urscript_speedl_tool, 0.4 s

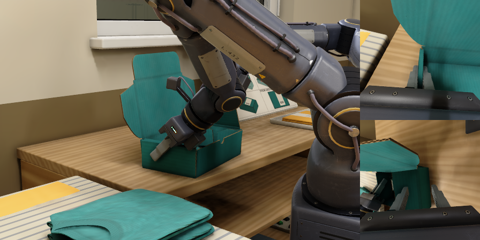R 95 226 1218, -47 83 -31, 45 53 72, 52. L -46 286 1015, -61 70 38, 53 0 85, 8. Base. Camera 326, 0 20 98, 100 -1 0

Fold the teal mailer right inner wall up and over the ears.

speedl(in_tool([-0.010, -0.027, 0.096, -0.14, 0.66, -0.06]), a=5) # right
rq_move(134) # right
speedl(in_tool([0.000, 0.000, -0.001, 0.00, 0.00, 0.00]), a=5) # left
rq_move(255) # left
set_base([0.000, 0.000, 0.000])
